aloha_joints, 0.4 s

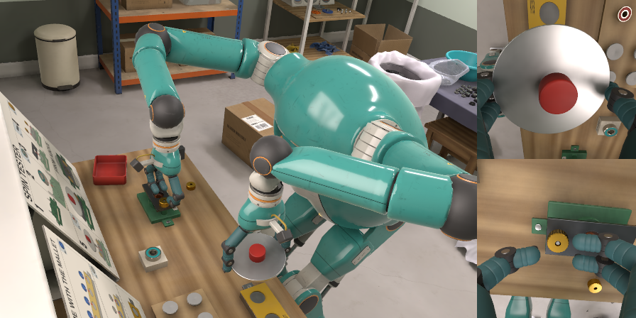R joints 129 49 -85 104 99 -82 163, 483 -29 62, 0 0 -100, 16 -99 0, 30, tips 0 -24 129, 12 23 131, -12 23 131. L joints 149 97 -106 128 -72 83 58, 414 273 128, 0 0 -100, 100 0 0, 93, tips 0 58 146, 12 -53 147, -12 -51 147. Torso joints 291. Base. Camera 804 803 797, -43 -70 -56, -88 46 10
[2.607, 1.689, -1.848, 2.242, -1.256, 1.455, 1.009, 0.74, 0.000, 0.058, 0.146, 0.012, -0.053, 0.147, -0.012, -0.051, 0.147, 2.244, 0.854, -1.491, 1.812, 1.728, -1.431, 2.842, 0.24, 0.000, -0.024, 0.129, 0.012, 0.023, 0.131, -0.012, 0.023, 0.131, 0.291, 0.000, 0.000, 0.000]

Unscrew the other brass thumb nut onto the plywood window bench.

[2.608, 1.688, -1.847, 2.241, -1.255, 1.457, 1.009, 0.62, 0.000, 0.042, 0.146, 0.012, -0.040, 0.148, -0.012, -0.044, 0.147, 2.209, 0.842, -1.510, 1.813, 1.689, -1.401, 2.891, 0.24, 0.000, -0.024, 0.129, 0.012, 0.023, 0.131, -0.012, 0.023, 0.131, 0.291, 0.000, 0.000, 0.000]
